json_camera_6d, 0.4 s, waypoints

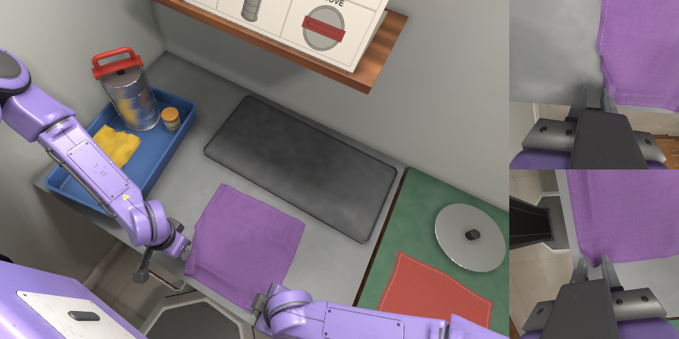R 23 319 695, -20 34 92, 43 -81 39, 28. L -190 204 750, 8 49 87, 88 38 -30, 28. Base. Camera 798, 4 -45 -89
{"right": {"position": [0.023, 0.319, 0.695], "rotation": [-0.879, -0.476, -0.018, 0.432, -0.812, 0.393], "gripper": 0.028}, "left": {"position": [-0.190, 0.204, 0.750], "rotation": [0.473, -0.785, 0.400, 0.877, 0.377, -0.296], "gripper": 0.028}, "base": [0.000, 0.000, 0.000]}

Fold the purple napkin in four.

{"right": {"position": [0.023, 0.306, 0.661], "rotation": [-0.880, -0.475, -0.001, 0.430, -0.798, 0.422], "gripper": 0.034}, "left": {"position": [-0.196, 0.178, 0.723], "rotation": [0.610, -0.694, 0.383, 0.792, 0.544, -0.276], "gripper": 0.034}, "base": [0.000, 0.000, 0.000]}
